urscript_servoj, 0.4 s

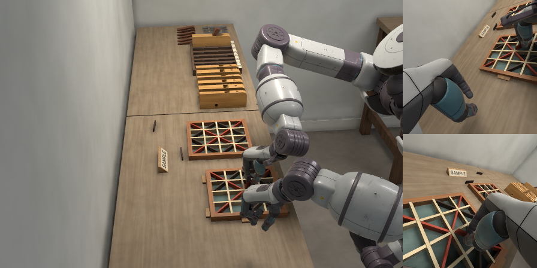R joints 144 9 -109 110 81 -104 152, 652 74 40, 9 -3 -100, 57 -82 7, 0, tips 22 47 154, 24 69 156, 9 55 83. L joints 150 79 -106 112 100 -60 -3, 682 381 134, 0 0 -100, -81 59 0, 5, tips 22 -40 153, 24 -76 155, 9 -55 93. Torso joints 310. Base. Camera 898 1373 1109, -5 -83 -55, -100 7 -2
servoj([2.5068, 0.1623, -1.9034, 1.9129, 1.4131, -1.8206, 2.6602]) # right
rq_move(255) # right
set_thumb([0.022, 0.047, 0.154]) # right
set_index([0.024, 0.069, 0.156]) # right
set_middle([0.009, 0.055, 0.083]) # right
servoj([2.6234, 1.3720, -1.8529, 1.9512, 1.7454, -1.0406, -0.0610]) # left
rq_move(244) # left
set_thumb([0.022, -0.040, 0.153]) # left
set_index([0.024, -0.076, 0.155]) # left
set_middle([0.009, -0.055, 0.093]) # left
set_torso([0.310])
set_base([0.000, 0.000, 0.0000])

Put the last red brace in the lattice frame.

servoj([2.4990, 0.1461, -1.9111, 1.8904, 1.4135, -1.8243, 2.5977]) # right
set_thumb([0.023, 0.054, 0.152]) # right
set_index([0.025, 0.062, 0.154]) # right
servoj([2.6230, 1.3721, -1.8530, 1.9504, 1.7462, -1.0401, -0.0622]) # left
rq_move(245) # left
set_thumb([0.021, -0.039, 0.154]) # left
set_middle([0.008, -0.054, 0.093]) # left
